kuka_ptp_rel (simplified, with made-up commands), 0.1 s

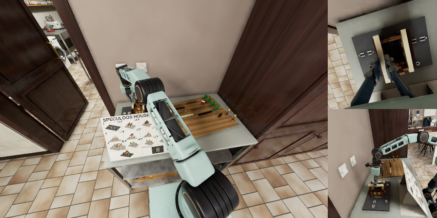R joints -20 64 7 41 -11 66 26, 711 265 170, 17 0 -99, 1 -100 0, 14. Torso joints 403. Base. Camera 1 122 743, 71 -11 -70, -16 -99 0

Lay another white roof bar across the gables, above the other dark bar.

PTP_REL {A1 0.19, A2 -0.02, A3 -0.02, A4 0.71, A5 0.00, A6 -0.69, A7 -0.07}
GRIP(8.2)
